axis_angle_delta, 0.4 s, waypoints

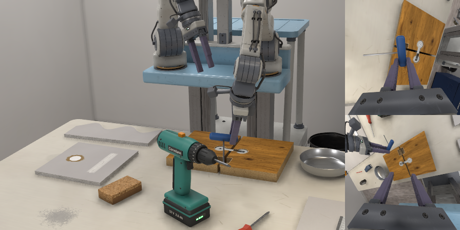R 576 75 288, 21 37 -91, -45 -78 -42, 50. L 719 211 121, -28 -26 -92, -88 -31 35, 21. Camera 1993 623 679, -85 -40 -34, -41 91 -5

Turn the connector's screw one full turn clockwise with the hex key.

right position: 0.9 1.5 -3.8
left position: -10.9 -6.0 5.4; rotation: -0.41 0.69 0.60 43.0; gripper: 0.0
